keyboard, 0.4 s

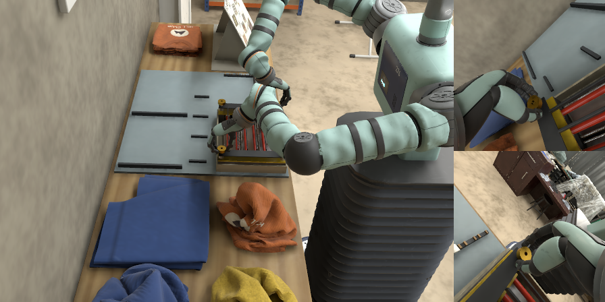R 205 842 1222, 1 100 0, 99 -1 17, 22, tips 13 20 104, 20 55 105, 5 55 106. L 24 841 981, 0 100 1, 99 0 17, 20, tips 11 -22 105, 21 -54 106, 5 -55 106. Base. Camera 927, 3 66 75, 100 -5 0

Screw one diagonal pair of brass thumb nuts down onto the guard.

R> d1 e36 x19 thumb 0 14 -3 index -1 -2 -2 middle 0 -3 -3 L> d1 e35 l1 x17 thumb 1 -16 -4 index -2 3 -3 middle 0 2 -2
